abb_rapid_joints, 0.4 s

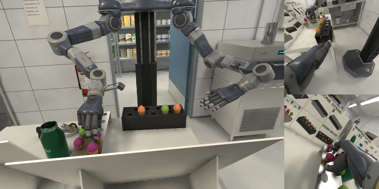R joints 52 72 -119 87 -4 -41 100, 607 -245 91, 38 -2 -92, 92 -6 38, 48, tips 15 15 124, 24 79 125, 6 78 125, -10 40 66, -21 39 59. L joints 60 43 -55 57 75 -110 -77, 383 320 57, -44 -14 -89, -25 97 -3, 28, tips 55 -104 74, 26 -141 100, 5 -154 102, -17 -145 97, -40 -123 85. Torso joints 692. Base. Camera 1067 -94 434, -91 4 -40, 7 100 -4
T_ROB_R: MoveAbsJ [51.9,72.0,-119.4,86.8,-4.3,-41.5,100.4], vmax, fine, tool0;
T_ROB_R: g_MoveTo 48.5;
T_ROB_R: Set_thumb [14.5,15.0,124.3];
T_ROB_R: Set_index [24.2,78.9,125.2];
T_ROB_R: Set_middle [6.3,78.0,125.4];
T_ROB_R: Set_ring [-9.7,40.0,66.0];
T_ROB_R: Set_little [-21.5,39.1,59.4];
T_ROB_L: MoveAbsJ [59.6,43.1,-54.7,56.7,74.5,-109.8,-77.1], vmax, fine, tool0;
T_ROB_L: g_MoveTo 28.4;
T_ROB_L: Set_thumb [55.1,-103.8,74.5];
T_ROB_L: Set_index [26.4,-140.9,100.2];
T_ROB_L: Set_middle [4.5,-153.5,101.8];
T_ROB_L: Set_ring [-17.5,-144.7,97.0];
T_ROB_L: Set_little [-40.3,-123.1,84.9];
Set_torso [692.4];
Set_base [0.0,0.0,0.0];

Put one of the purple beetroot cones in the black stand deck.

T_ROB_R: g_MoveTo 23.2;
T_ROB_R: Set_thumb [14.5,28.9,124.4];
T_ROB_R: Set_index [23.3,64.5,125.3];
T_ROB_R: Set_middle [6.3,68.6,125.5];
T_ROB_R: Set_ring [-9.8,39.9,66.0];
T_ROB_R: Set_little [-20.9,39.4,58.7];
T_ROB_L: g_MoveTo 28.3;
T_ROB_L: Set_index [27.1,-143.4,97.0];
T_ROB_L: Set_middle [4.8,-152.9,102.1];
T_ROB_L: Set_ring [-17.5,-145.0,96.8];
T_ROB_L: Set_little [-40.3,-123.1,84.8];
Set_base [0.1,0.0,0.0];
